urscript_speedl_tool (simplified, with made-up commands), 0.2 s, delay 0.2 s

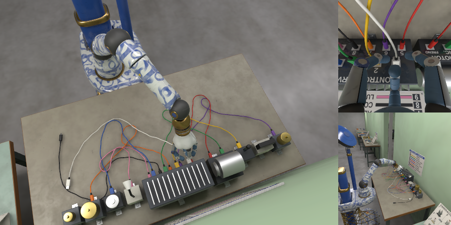R 100 984 218, 18 84 -51, 96 -27 -10, 35, tips 0 -21 142, 30 18 146, 18 -10 96. Base. Camera 1086, 2 92 40, 100 -2 0

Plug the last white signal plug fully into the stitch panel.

speedl(in_tool([0.057, -0.032, -0.129, 0.00, 0.00, 0.00]), a=5)
rq_move(193)
set_thumb([0.000, 0.000, 0.000])
set_index([0.000, 0.000, 0.000])
set_middle([0.000, 0.000, 0.000])
set_base([0.000, 0.000, 0.00])
